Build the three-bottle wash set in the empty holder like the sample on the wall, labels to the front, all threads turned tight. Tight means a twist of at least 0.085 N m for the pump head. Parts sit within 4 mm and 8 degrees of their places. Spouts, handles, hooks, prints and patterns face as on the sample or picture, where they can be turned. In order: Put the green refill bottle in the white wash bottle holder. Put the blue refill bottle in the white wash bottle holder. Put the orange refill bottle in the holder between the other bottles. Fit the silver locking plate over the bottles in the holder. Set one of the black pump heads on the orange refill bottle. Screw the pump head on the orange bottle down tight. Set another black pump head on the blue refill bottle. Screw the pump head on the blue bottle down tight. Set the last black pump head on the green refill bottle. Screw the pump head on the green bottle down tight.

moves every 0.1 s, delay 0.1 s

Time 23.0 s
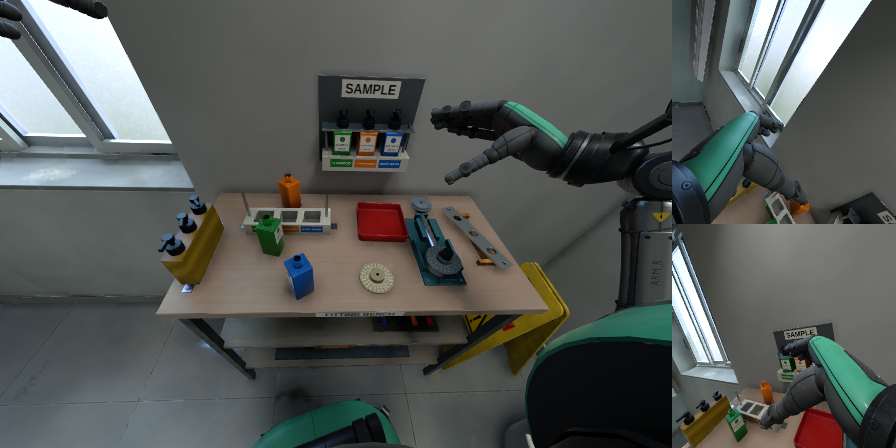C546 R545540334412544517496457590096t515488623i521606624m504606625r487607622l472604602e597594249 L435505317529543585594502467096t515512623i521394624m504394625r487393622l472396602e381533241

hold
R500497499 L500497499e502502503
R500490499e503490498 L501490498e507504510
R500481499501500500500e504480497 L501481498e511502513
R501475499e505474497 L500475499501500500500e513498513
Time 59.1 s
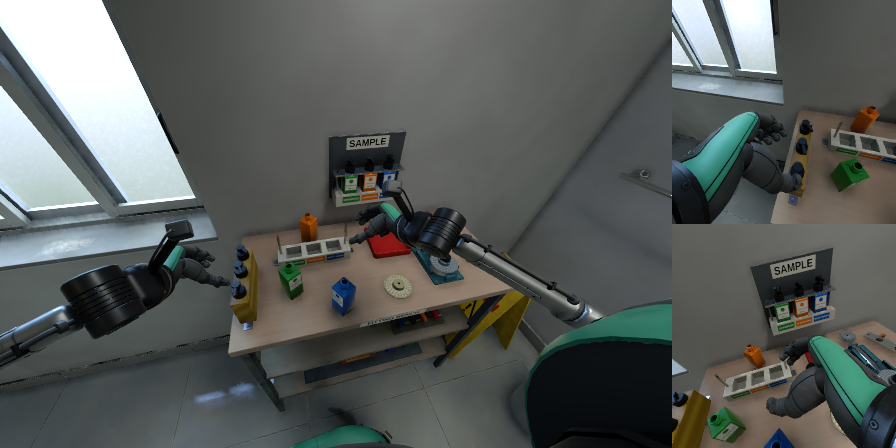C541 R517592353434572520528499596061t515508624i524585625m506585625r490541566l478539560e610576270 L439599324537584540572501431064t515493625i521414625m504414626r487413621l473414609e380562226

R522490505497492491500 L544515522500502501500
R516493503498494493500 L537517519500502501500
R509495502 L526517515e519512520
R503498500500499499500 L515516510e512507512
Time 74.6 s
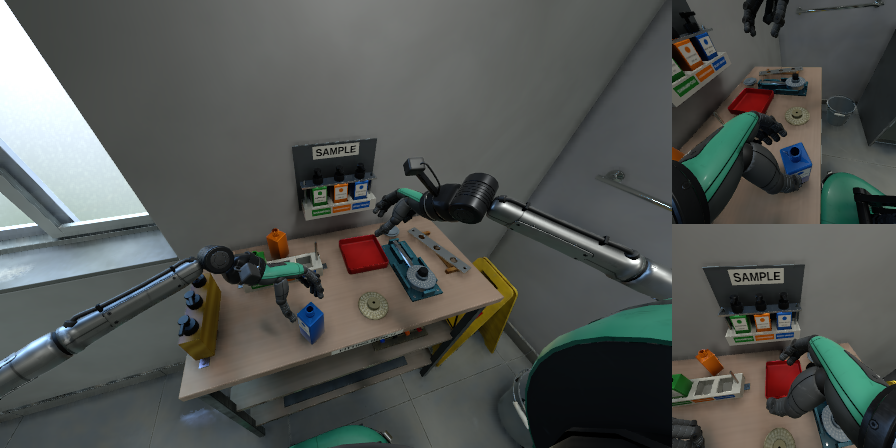C541 R528587355443582509515500599061t515508624i524585625m506585625r490541566l478539560e617560271 L485622316537586465431500427064t515493625i521414626m504414626r487413622l472412609e396574251

L507517493
L504511496
hold
L500500500
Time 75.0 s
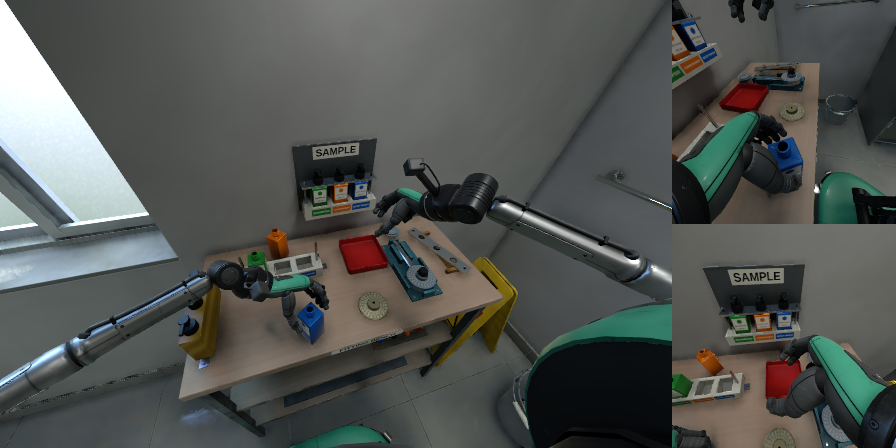C541 R528587355443582509515500599061t515508624i524585625m506585625r490541566l478539560e617560271 L487628313537586465431500427064t515493625i521414626m504414626r487413622l472412609e398577250

hold
Lt500498500i500502500m500503500r500503500l500503500
Lt500492500i500508500m500509500r500508500l500508500
Lt500489500i500511500m500512500r500512500l500511500
Lt500489500i500511500m500507500r500511500l500509500
Lt500497500i500505500m500505500r500505500l500504500
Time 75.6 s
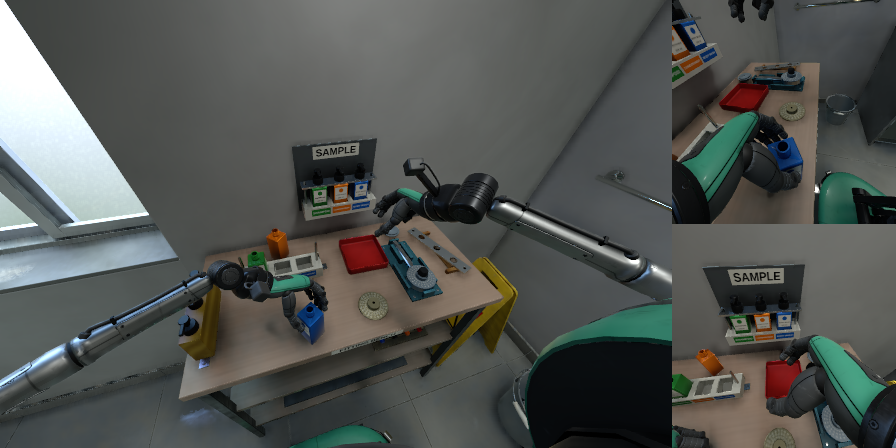C541 R528587355443582509515500599061t515508624i524585625m506585625r490541566l478539560e617560271 L487628313537586465431500427050t515486625i521421626m504422626r487421622l472420609e398577250

Lt500501500i500501500m500501500r500504500l500504500
Lt501492498i500504499m500503499r500501500l500504500
Lt501482496i500509498m500504498r500503499
Lt501477495i500511498m500506498r500503499
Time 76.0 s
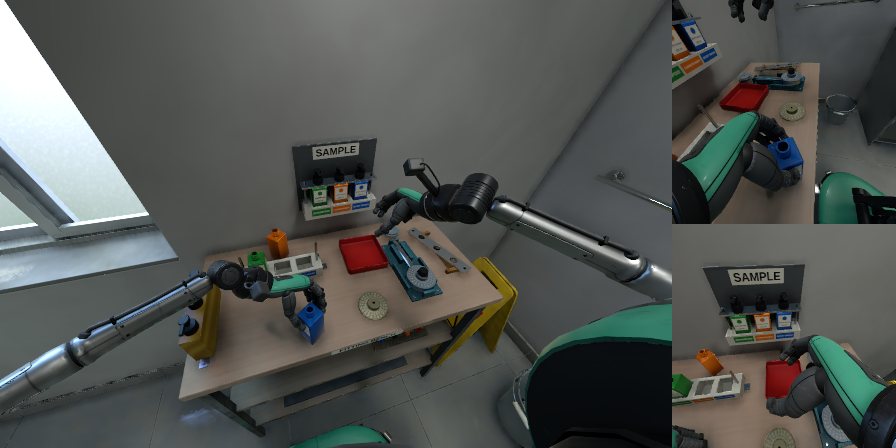C541 R528587355443582509515500599061t515508624i524585625m506585625r490541566l478539560e617560271 L487628313537586465431500427043t515484625i521425625m504425626r487426622l472426609e398577250

hold
Lt501478495i500513497m501508498l500503500
hold
hold
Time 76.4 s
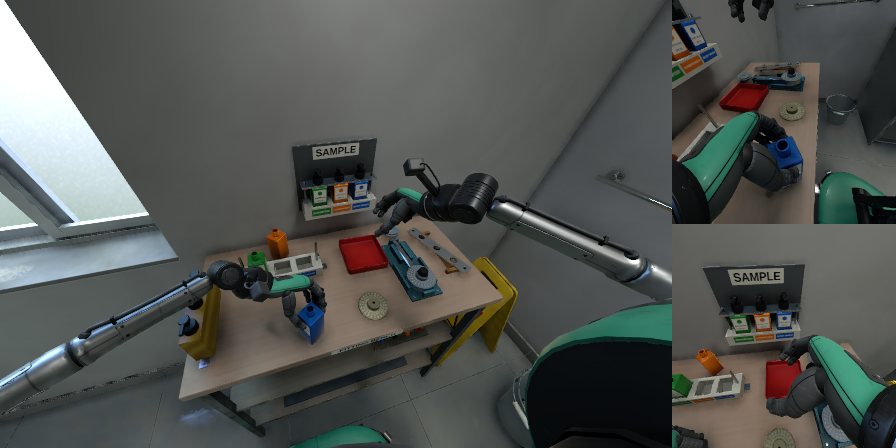C541 R528587355443582509515500599061t515508624i524585625m506585625r490541566l478539560e617560271 L487628313537586465431500427041t516482624i521426625m504426625r487427621l472428609e398577250

L500490499i500513498
L500479500
L500467501
L500458502500499500500
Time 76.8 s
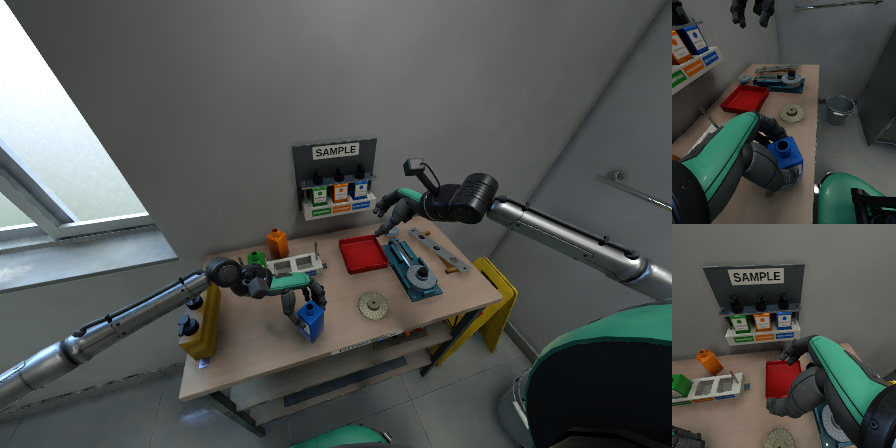C541 R528587355443582509515500599061t515508624i524585625m506585625r490541566l478539560e617560271 L487624313537586465431500427041t516482624i521426625m504426625r487427621l472430609e397575250

L498455509500494500500
L495458518500489500500
L494473526500484500500t500479496i499512498m500507499e496486507
L493488530500482499500
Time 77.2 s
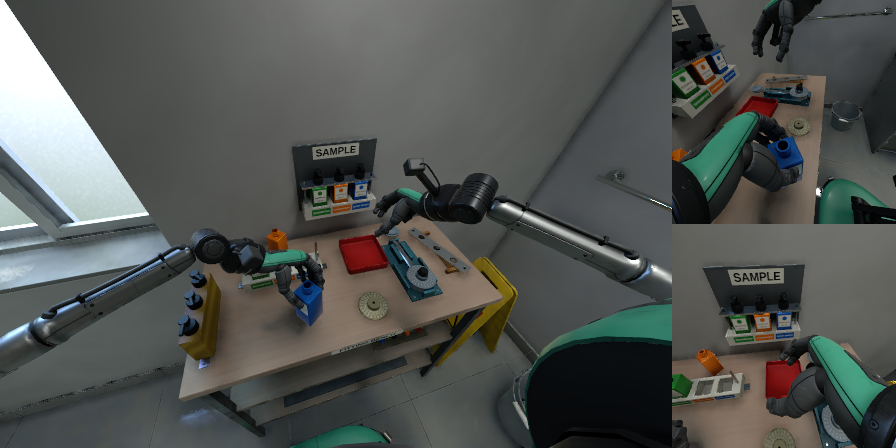C541 R528587355443582509515500599061t515508624i524585625m506585625r490541566l478539560e617560272 L486607317539586469438500422041t516482624i521426625m504426625r487427621l472430609e394569252

L493497532500481499500
L493498532500480500500t500481496i500511497m500506498
L493499532500480500500t500483497i500509498
L493499532500480500500t499485497i500508498r501502500
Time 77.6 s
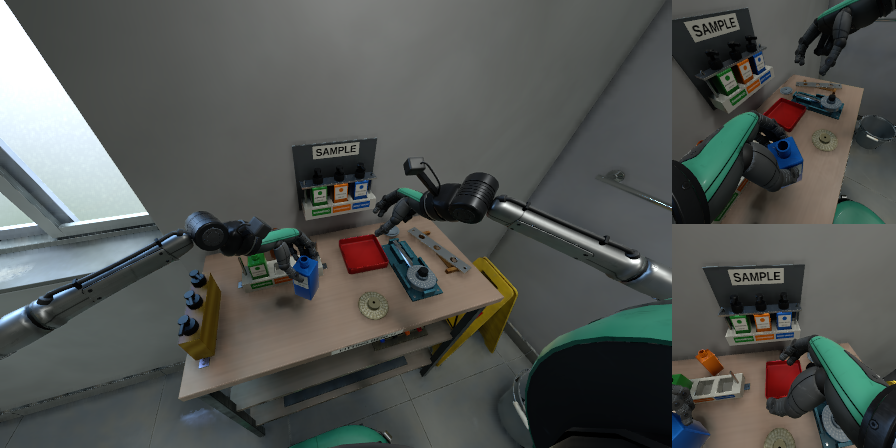C541 R528587354443582509515500599061t515508624i524585625m506585625r490541566l478539560e617560271 L484604331547586480462500408041t515482624i521426626m504427625r487427621l472430609e395567255

L493498532500480500500t499484497m500505499
L493498531501480500500t500482497i500509499
L493498531501480500500t500480496i500510498m500506499r500503499
L493499531500480500500
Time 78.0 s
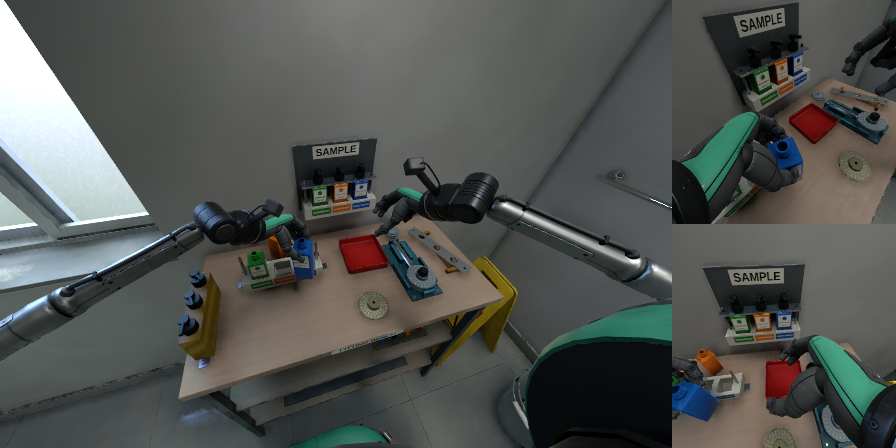C541 R528587354443582509515500599061t515508624i524585625m506585625r490541566l478539560e617560271 L481603345551586495490500401041t515482624i521426625m504426625r488426622l472430609e398567258

L494500531500480500500t500481496e515500513
L495504529500482501500t500482496r500502500
L496513523501485501500
L497523516500489500500t501483497i500509499
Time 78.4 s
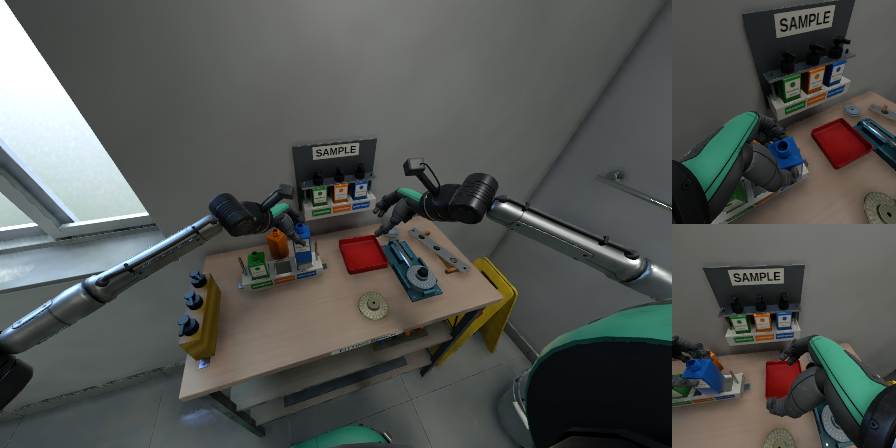C541 R528587355443582509515500599061t515508624i524585625m506585625r490541566l478539560e617560271 L478604359550586509518500402041t515482624i521427625m504426625r488427621l472430609e404568264

L498526509500494500500
L499523503
L500514500
L499505499500499500500t500484497m500505498
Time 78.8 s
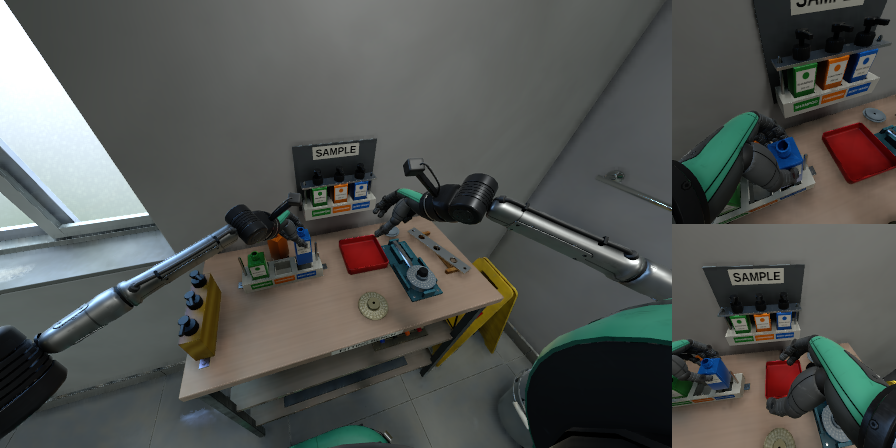C541 R528587355443582509515500599061t515508624i524585625m506585625r490541566l478539560e617561271 L477613364548586515528500404041t515482624i521426626m504426626r488426622l472430609e409572265

Lt500485497i500508498
L500499500t500486498m500505499
L500500500t500485497
L500502500501501501500t501482497i499509498r500503499
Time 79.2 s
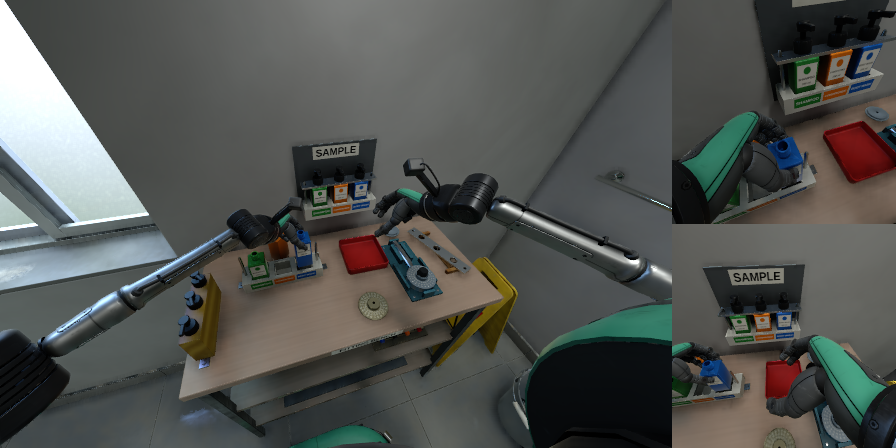C541 R528587355443582509515500599061t515508624i524585625m506585625r490541566l478539560e617561271 L477615364548586515529500404041t515483624i521427625m504427625r488427622l472430609e409573264

L499506500502501501500t501480496i499510498m501506498
L499508500502501500500
L499509499i500510498
L499509500
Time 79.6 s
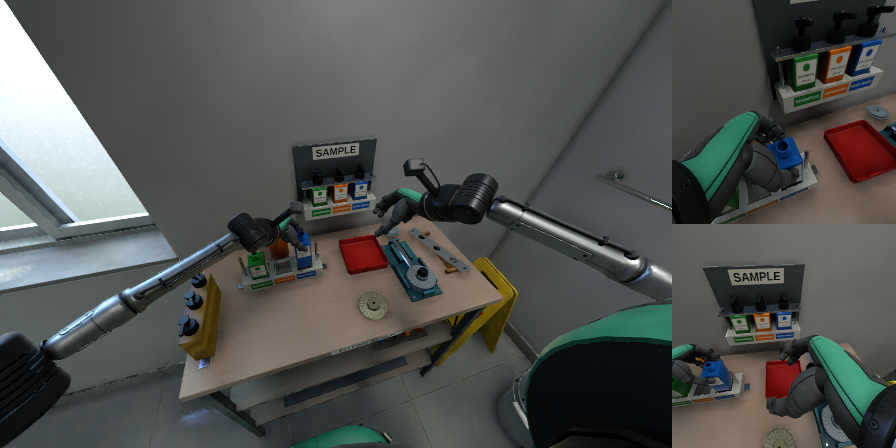C541 R528587355443582509515500599061t515508624i524585625m506585625r490541566l478539560e617561271 L477617364548586516528502404041t515483624i520427625m504427625r487427621l472430609e409574264

L500511500t501479496i500511498
L500513500
L500514500e502502500
L500514500
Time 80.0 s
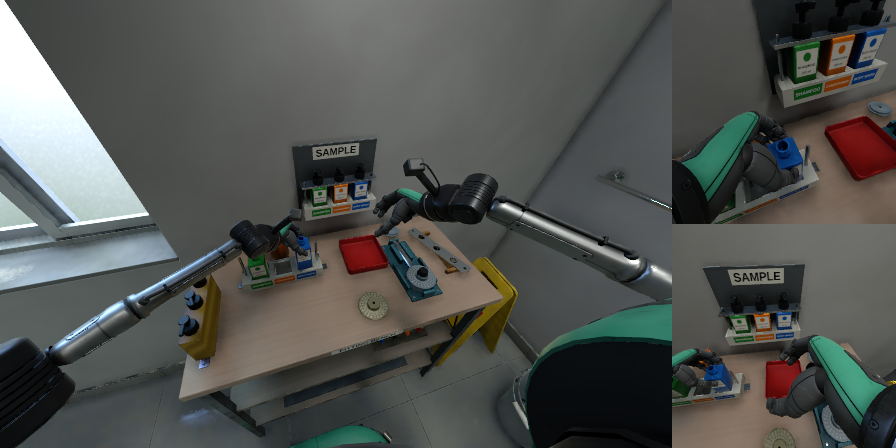C541 R528587355443582509515500599061t515508624i524585625m506585625r490541566l478539560e617561271 L477622364548586516528502404041t515482624i521427625m504427625r487427621l472430609e410576263

L500513500
L500508499
L500503499
hold
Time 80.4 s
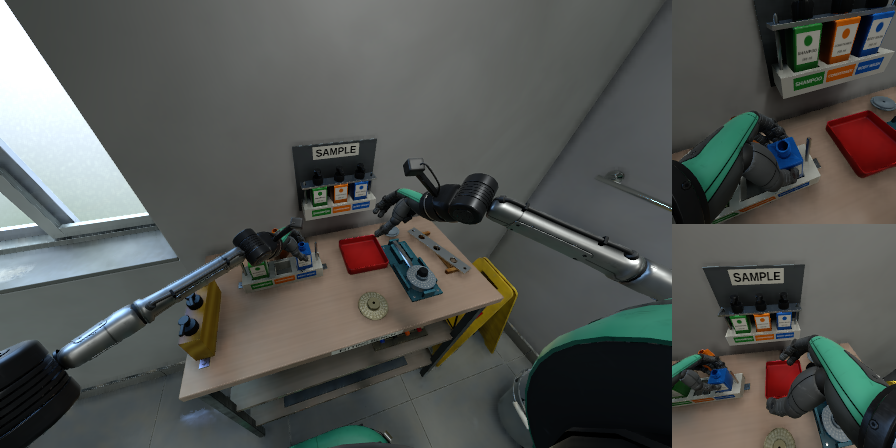C541 R528587355443582509515500599061t515508624i524585625m506585625r490541566l478539560e617561271 L477627364548586516528502404041t515482624i521427625m504427625r487427621l472430609e411577263

hold
Lt500480496i500510498m500506499
hold
L501500500
hold
Lt500481496
hold
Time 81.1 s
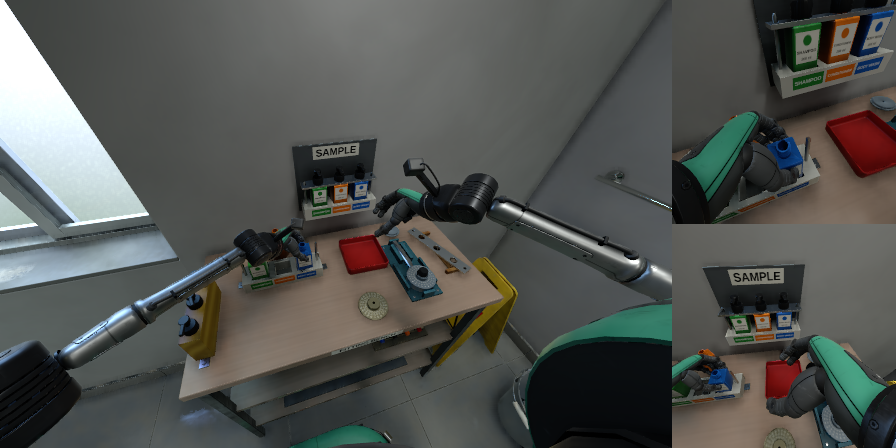C541 R528587355443582509515500599061t515508624i524585625m506585625r490541566l478539560e617561271 L477627364548586516528503404041t515482624i521427625m504427625r487427621l472430609e411577263

hold
Lt500491499i500505499m500503499r500501500
Lt500500501i500501500m500501500r500501500
Lt500501500i500499500m500499500r500499500l500499500
Lt500501500i500498500m500498500r500498500l500498500
Lt500501499i500497500m500497500r500497500l500497500
Lt500502500i500497500m500497500r500497500l500496500
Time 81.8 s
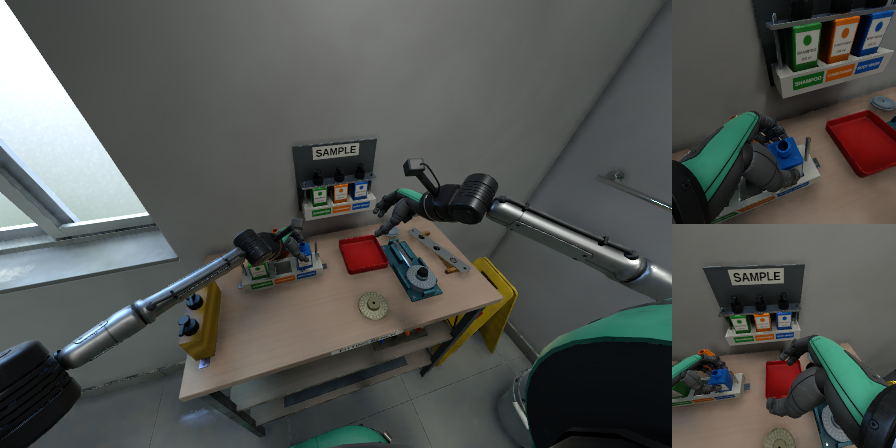C541 R528587355443582509515500599061t515508624i524585625m506585625r490541566l478539560e617561271 L477627364548586516528503404045t515485625i521424625m504425626r487425621l472429609e411577263

Lt500507500i500492500m500491500r500491500l500487500
Lt500508500i500491500m500490500r500489500l501486500
Lt500506500
hold
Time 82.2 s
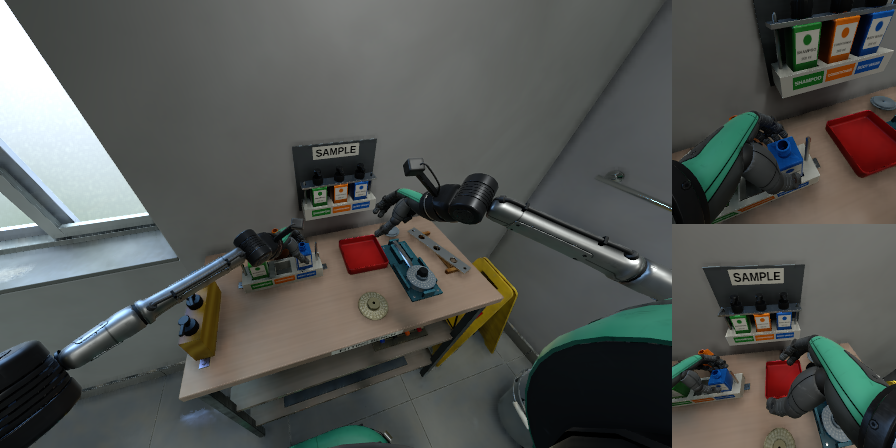C541 R528587355443582509515500599061t515508624i524585625m506585625r490541566l478539560e617561271 L477627364548586516528503404061t515492624i521416625m504415626r487415622l472415610e411577263

Ll500497500
hold
hold
hold
L496492499
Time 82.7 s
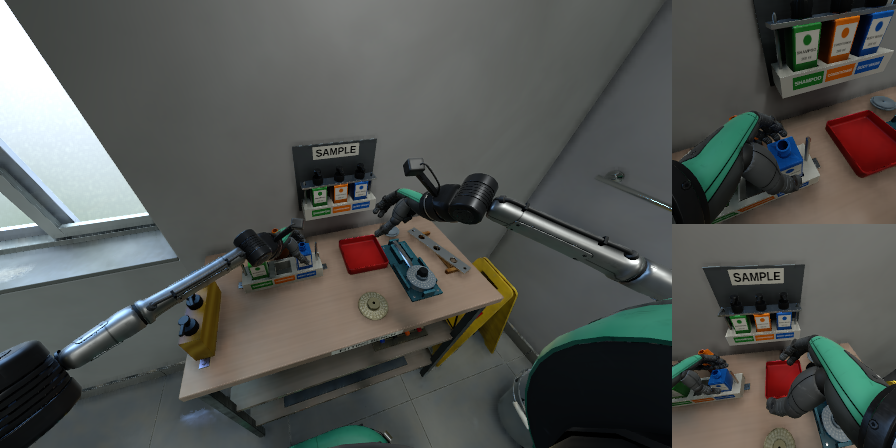C541 R528587355443582509515500599061t515508624i524585625m506585625r490541566l478539560e617561271 L477627364548586516528503404064t515493624i521414625m504414626r487413621l473411609e411577263

L491484497
L485474495
L481469494500499500500
L477469497500494500500
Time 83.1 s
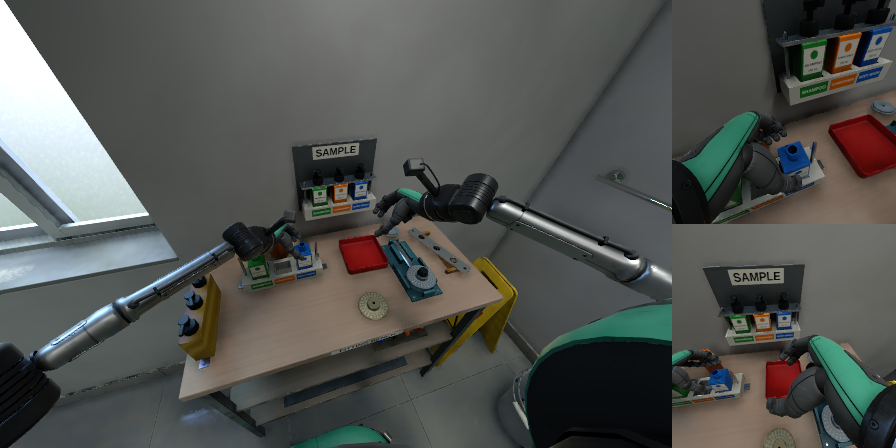C541 R528587355443582509515500599061t515508624i524585625m506585625r490541566l478539560e617561271 L472619362548586516528503404064t515493624i521414625m504414626r487413621l473411609e407575261

L477475500499488500500e488491496
L480485504499484500500e495495500
L484494506499482500500
L486498507499482500500
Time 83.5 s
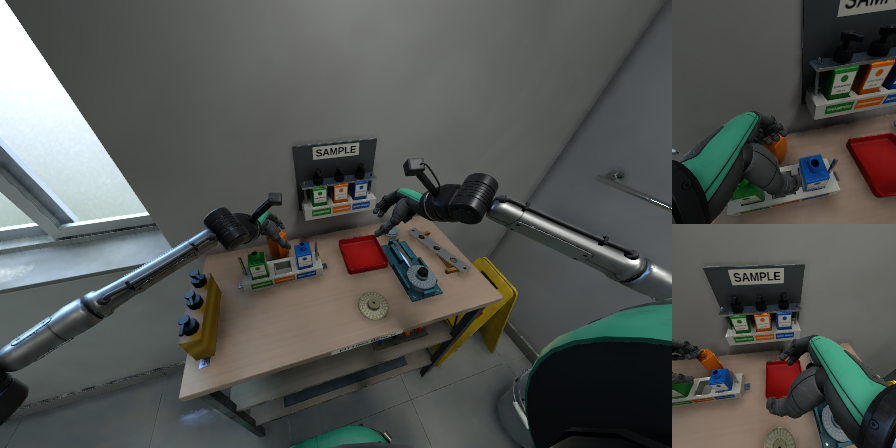C541 R528587355443582509515500599061t515508624i524585625m506585625r490541566l478539560e617560272 L463610363544586524545502411064t515493624i521414625m504414626r487413621l473411609e402572260

L486498507500482500500
L486499507500481500500
L487499507499481500500
L486499508499481500500
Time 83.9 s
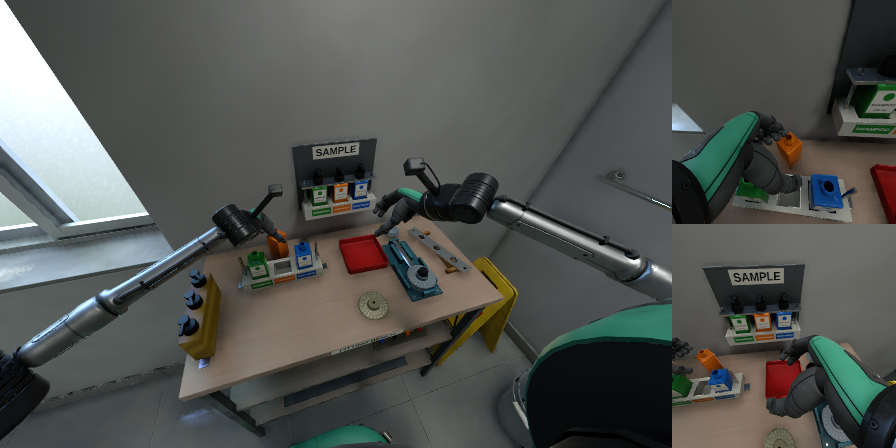C541 R528587355443582509515500599061t515508624i524585625m506585625r490541566l478539560e617560272 L457610367536586535568502426064t515493624i521414625m504414626r487413621l473411609e405574261

L486499508499482501500
L488499507499484501500
L489498506500485500500e510497509
L492499504500488500500
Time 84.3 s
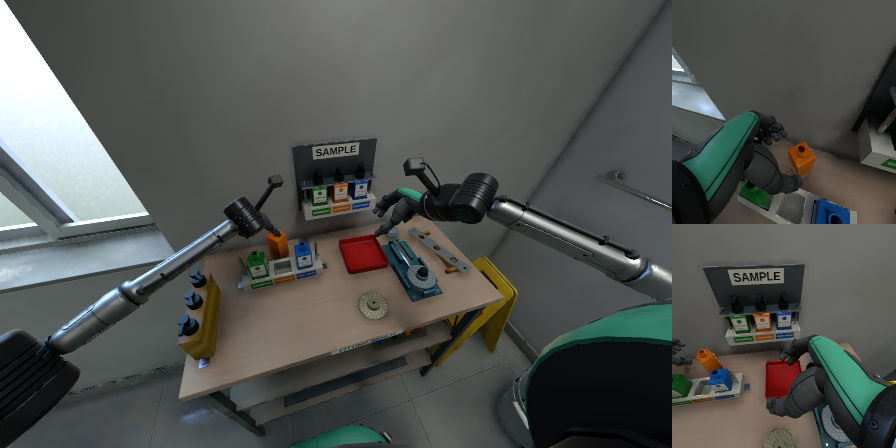C541 R528587355443582509515500599061t515508624i524585625m506585625r490541566l478539560e617560271 L451609370526587542584501445064t515493624i521414625m504414626r487413621l473411609e411574265

L494499503500492500500
L497499501500496500500
hold
hold
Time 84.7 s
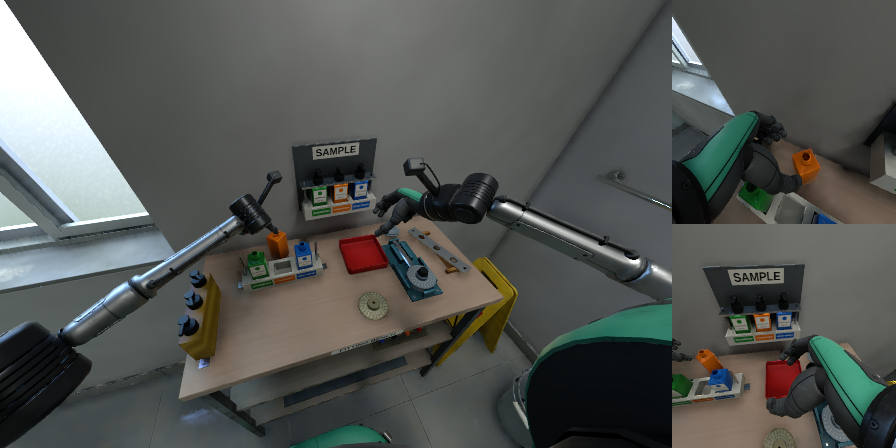C541 R528587355443582509515500599061t515508624i524585625m506585625r490541566l478539560e617560271 L449609371522587545589501455064t515493624i521414625m504414626r487413621l473411609e413574267

L500500500
L501501501
L502507504
L503515507
L505522511
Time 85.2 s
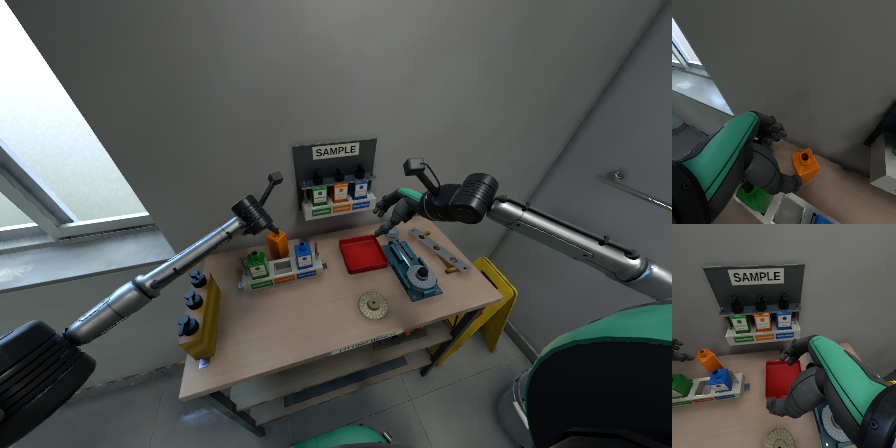C541 R528587355443582509515500599061t515508624i524585625m506585625r490541566l478539560e617560272 L449611372522587545589501454064t515493624i521414625m504414626r487413621l473411609e414574267

L506525513
L507525513
L506524512
L506521510
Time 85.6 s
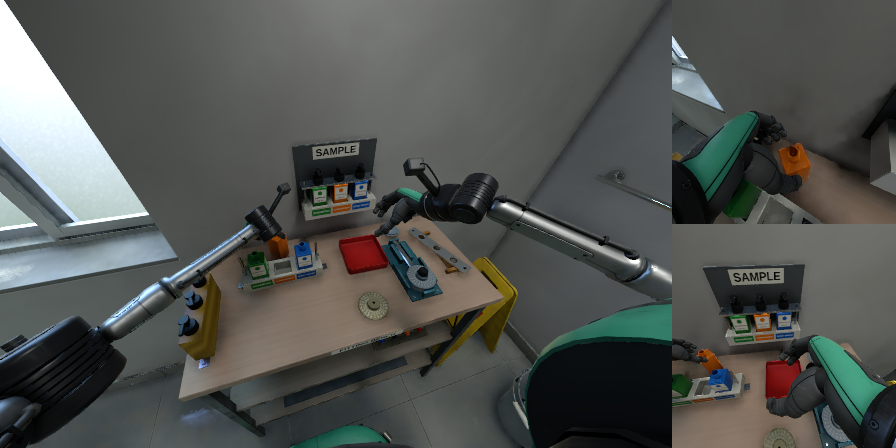C541 R528587355443582509515500599061t515508624i524585625m506585625r490541566l478539560e617560271 L452621378522587545589501454064t515493624i521414625m504414626r487413621l473411609e421576270

L505517508
L503510505
hold
hold
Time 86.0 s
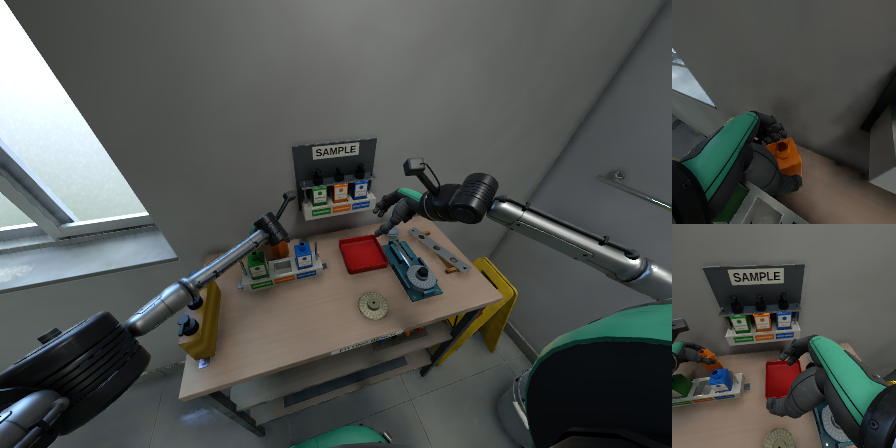C541 R528587355443582509515500599061t515508624i524585625m506585625r490541566l478539560e617560271 L453627381522587545589501454064t515493624i521414625m504414626r487413621l473411609e427576272

hold
Lt500497500i500503500m500503500r500503500l500501500
Lt500492500i500508500m500509500r500508500l500507500
Lt500488500i500512500m500512500r500512500l500510500
Lt500489500i500510500m500510500r500510500l500510500
